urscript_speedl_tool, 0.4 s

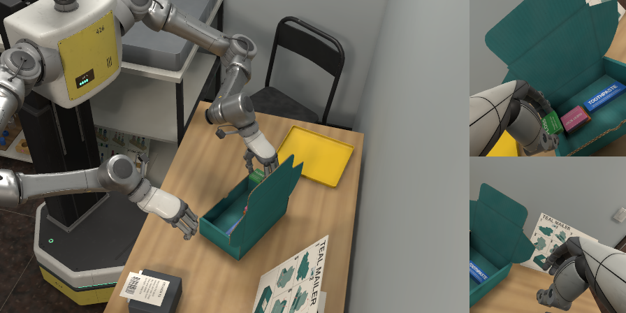R -79 1159 865, 29 96 4, 85 -24 -47, 36, tips 14 25 134, 25 77 135, 6 77 135, -11 78 131. L 136 1254 1137, -1 100 0, -78 -1 62, 38, tips 14 -23 134, 25 -76 135, 7 -77 135, -12 -76 132. Base. Camera 2137, 4 72 70, 100 -5 0

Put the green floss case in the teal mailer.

speedl(in_tool([-0.001, 0.000, 0.000, 0.00, 0.00, 0.00]), a=5) # right
rq_move(166) # right
set_thumb([0.000, 0.000, 0.000]) # right
set_index([0.000, 0.000, 0.000]) # right
set_middle([0.000, 0.000, 0.000]) # right
set_ring([0.000, 0.000, 0.000]) # right
speedl(in_tool([0.232, -0.008, 0.004, 0.00, 0.00, 0.01]), a=5) # left
rq_move(199) # left
set_thumb([0.000, 0.000, 0.000]) # left
set_index([0.000, 0.000, 0.000]) # left
set_middle([0.000, 0.000, 0.000]) # left
set_ring([0.000, 0.000, 0.000]) # left
set_base([0.000, 0.000, 0.000])
